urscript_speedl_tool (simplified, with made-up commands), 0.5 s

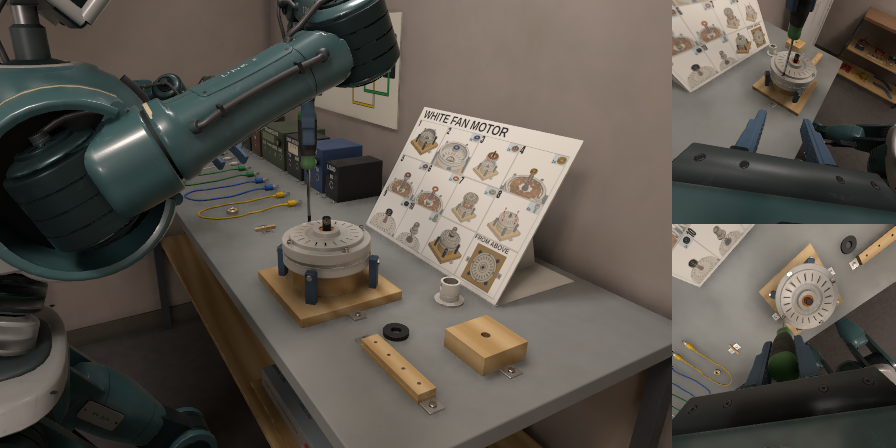R -47 173 863, 1 100 0, 4 0 -100, 29. L -207 243 977, 65 55 -52, -62 -1 -78, 48. Base. Camera 436, 0 36 93, 100 0 0

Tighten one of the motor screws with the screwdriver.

right: speedl(in_tool([-0.003, 0.005, 0.000, -0.01, 0.00, 2.20]), a=5)
right: rq_move(252)
left: speedl(in_tool([0.000, 0.000, 0.000, 0.00, 0.00, 0.00]), a=5)
left: rq_move(143)
set_base([0.000, 0.000, 0.000])
